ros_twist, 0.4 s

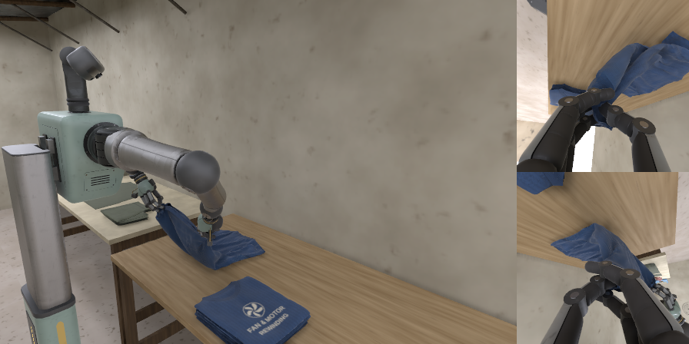R 402 -221 266, 40 60 -70, -83 56 1, 0, tips 0 12 138, 23 -14 138, 0 21 152, -23 -14 139. L 395 157 267, 24 -54 -81, 91 42 -1, 1, tips 0 2 140, 23 7 140, 0 -17 148, -23 -7 146. Base. Camera -305 -1176 804, 69 68 -24, 70 -71 1

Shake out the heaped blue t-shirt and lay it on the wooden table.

right_twist: {linear: {x: -0.009, y: 0.002, z: -0.014}, angular: {x: -0.04, y: 0.00, z: 0.02}}
right_gripper: {position: 0.000}
right_thumb: {thumb_x: 0.000, thumb_y: 0.000, thumb_z: 0.000}
right_index: {index_x: 0.000, index_y: 0.000, index_z: 0.000}
right_middle: {middle_x: 0.000, middle_y: 0.000, middle_z: 0.000}
right_ring: {ring_x: 0.000, ring_y: 0.000, ring_z: 0.000}
left_twist: {linear: {x: -0.005, y: -0.001, z: -0.015}, angular: {x: 0.02, y: 0.00, z: -0.03}}
left_gripper: {position: 0.000}
left_thumb: {thumb_x: 0.000, thumb_y: 0.000, thumb_z: 0.000}
left_index: {index_x: 0.000, index_y: 0.000, index_z: 0.000}
left_middle: {middle_x: 0.000, middle_y: 0.000, middle_z: 0.000}
left_ring: {ring_x: 0.000, ring_y: 0.000, ring_z: 0.000}
cmd_vel: {linear: {x: 0.000, y: 0.000}, angular: {z: 0.000}}
